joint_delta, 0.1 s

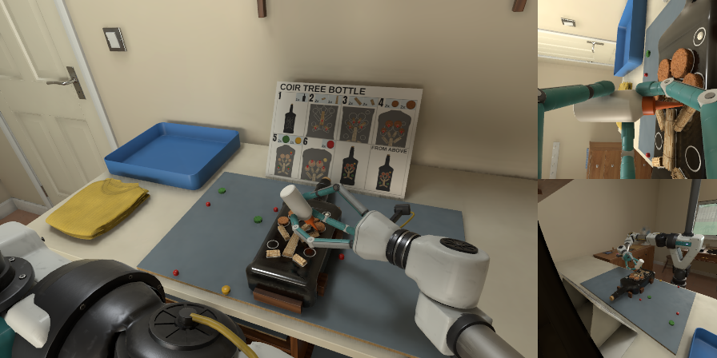R joints 72 94 -88 129 -1 33 -93, 486 -149 148, 34 92 -18, -38 -4 -92, 34, tips 0 -23 199, 16 8 199, -26 16 199. Torso joints 214. Camera 5 -362 576, 71 44 -55, 48 -87 -7

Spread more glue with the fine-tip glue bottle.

R526573422565515510437485t500502499i491501498m513495497
